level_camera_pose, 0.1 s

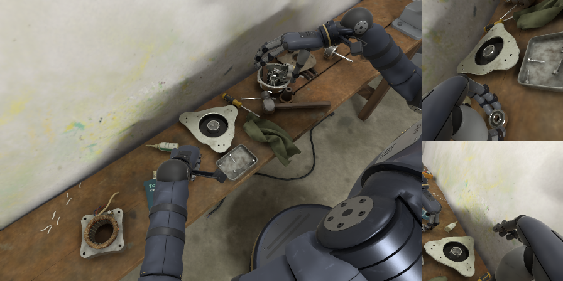R 163 577 581, -46 87 -19, -89 -45 10, 96, tips 15 -12 123, 21 106 124, 4 106 125, -13 107 122, -28 104 102. L -75 758 370, 0 100 2, -10 2 -99, 25, tips 15 -24 124, 24 -64 126, 6 -64 125, -10 -40 61, -21 -41 55. Base. Camera 783, -3 85 53, 100 3 0
R541644395454587481411455510096t500500500i500500500m500500500r500500500l500500500 L481690342500600502490502401025t500500500i500500500m500500500r500500500l500500500 B500500500

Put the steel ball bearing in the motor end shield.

L481689342500600502490502401010t501485496i498509498m499506498r500500498l501500499
